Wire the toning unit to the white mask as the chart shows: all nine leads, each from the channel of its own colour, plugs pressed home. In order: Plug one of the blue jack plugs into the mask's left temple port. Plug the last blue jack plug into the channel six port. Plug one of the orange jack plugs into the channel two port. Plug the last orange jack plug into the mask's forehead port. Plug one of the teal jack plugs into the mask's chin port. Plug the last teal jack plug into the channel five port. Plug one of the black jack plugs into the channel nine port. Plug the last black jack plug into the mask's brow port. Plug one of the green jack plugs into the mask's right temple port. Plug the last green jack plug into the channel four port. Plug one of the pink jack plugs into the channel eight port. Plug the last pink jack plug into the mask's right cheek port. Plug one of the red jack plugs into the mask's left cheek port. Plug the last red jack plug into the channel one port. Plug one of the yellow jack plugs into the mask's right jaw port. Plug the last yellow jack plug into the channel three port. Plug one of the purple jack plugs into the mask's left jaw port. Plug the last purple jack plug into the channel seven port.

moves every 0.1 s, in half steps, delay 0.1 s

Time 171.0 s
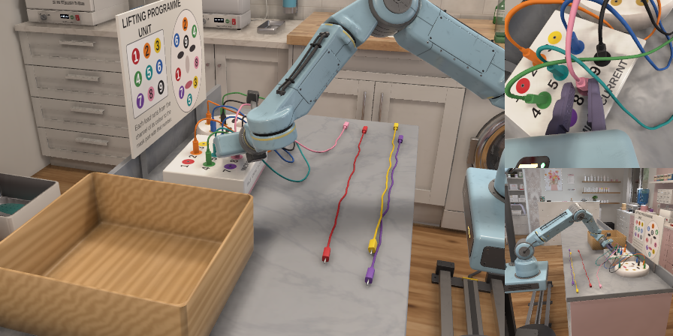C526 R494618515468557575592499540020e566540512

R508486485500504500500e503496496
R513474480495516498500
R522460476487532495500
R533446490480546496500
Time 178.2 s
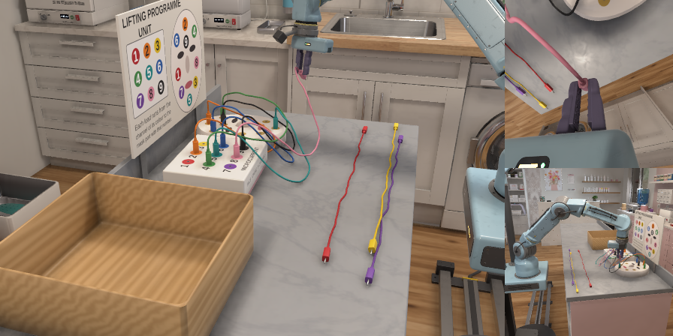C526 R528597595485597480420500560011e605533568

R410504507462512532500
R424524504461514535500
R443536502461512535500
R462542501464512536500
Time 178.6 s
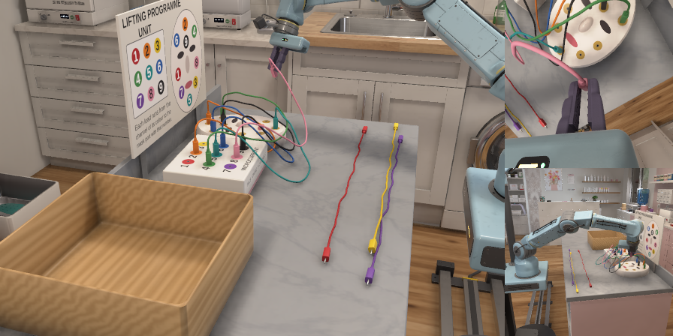C526 R510599596461581457426500567011e601550578

R479540499467512532500
R490528498473508527500
R495518498482504518500
hold
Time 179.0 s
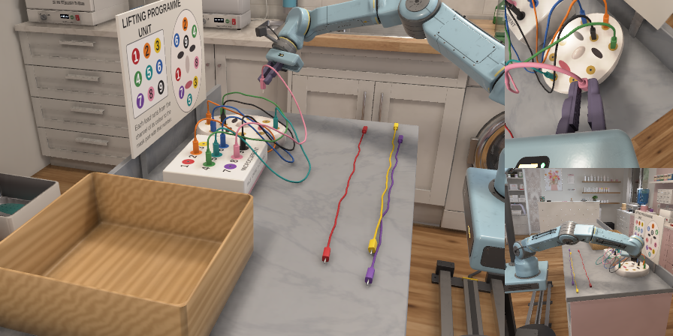C526 R506605595442560445431500572011e607559586

hold
hold
R487504487
R473508473
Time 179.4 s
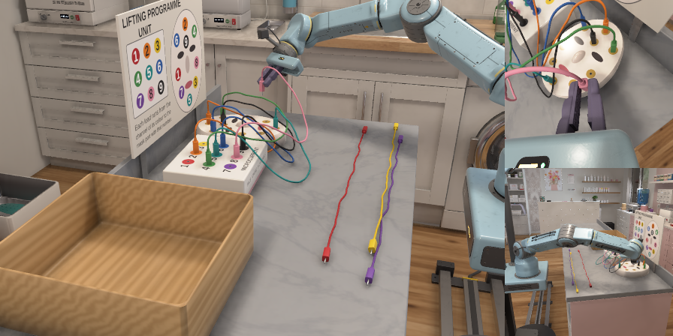C526 R506606595441558444431500573011e606560586

R468514467
R472522471
R479530479
R484538486
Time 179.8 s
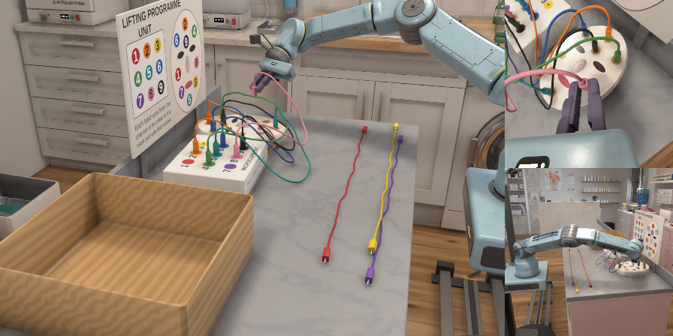C526 R499610589441558444431500572011e602562584

R493542495500502500500
R499540498
R500530500
R500522500
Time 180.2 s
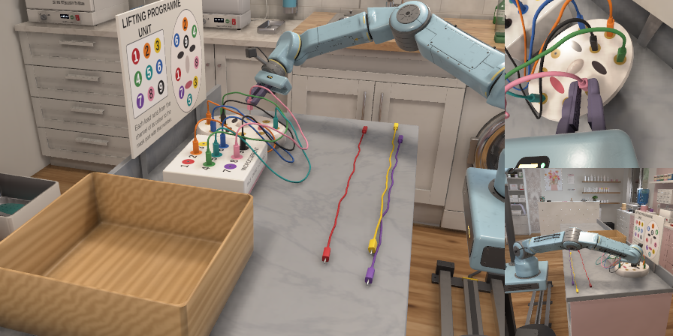C526 R498618587440558444432500573011e601566585

R500514500e501514506
R501510502
R501516502
R500518500
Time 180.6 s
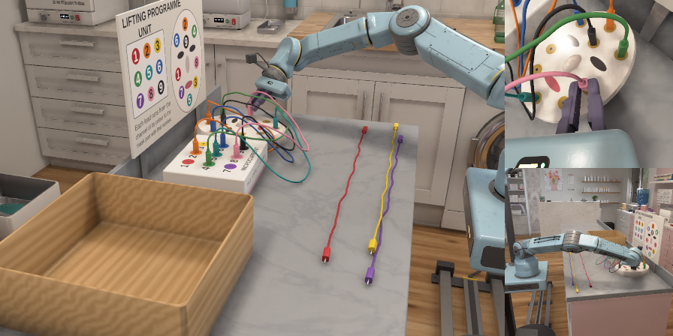C526 R498621588440558444432500573011e601568586

R500524500
R500526500
R499532498
R499530498
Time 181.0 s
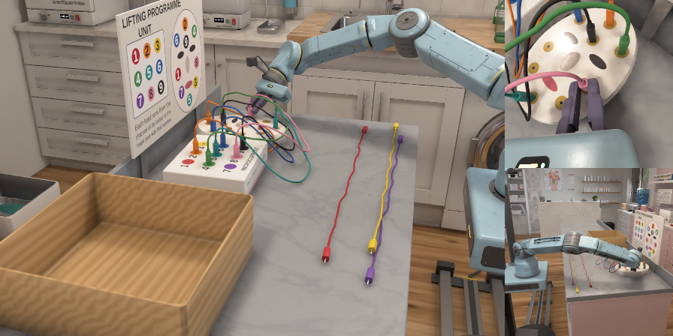C526 R498623588440557444432500573011e601570587

R499530498
hold
hold
R501512497
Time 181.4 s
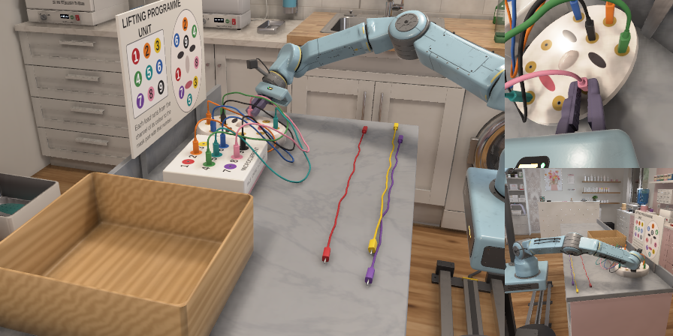C526 R498624588439556444432500573011e601571587

R501500497
R501496497
hold
hold
